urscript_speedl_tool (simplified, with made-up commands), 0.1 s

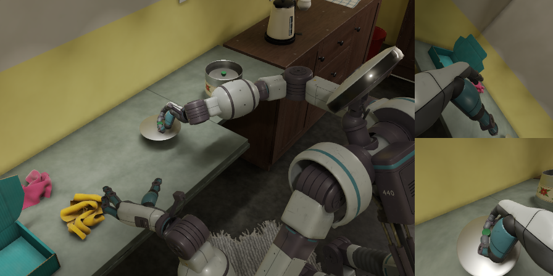R -202 1139 1438, -63 77 -2, -6 -3 100, 6, tips 24 39 132, 27 76 134, 9 55 79. L -207 893 847, -21 20 96, 97 -6 22, 119, tips 21 13 152, 30 -130 154, 6 -130 154. Base. Camera 1205, 0 64 77, 100 0 0

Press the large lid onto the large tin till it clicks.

right: speedl(in_tool([0.002, 0.129, -0.200, 0.00, 0.00, 0.00]), a=5)
right: rq_move(255)
right: set_thumb([0.000, 0.000, 0.000])
right: set_index([0.000, 0.000, 0.000])
right: set_middle([0.000, 0.000, 0.000])
left: speedl(in_tool([0.000, 0.000, 0.000, 0.00, 0.00, 0.00]), a=5)
left: rq_move(0)
left: set_thumb([0.000, 0.000, 0.000])
left: set_index([0.000, 0.000, 0.000])
left: set_middle([0.000, 0.000, 0.000])
set_base([0.000, 0.000, 0.00])
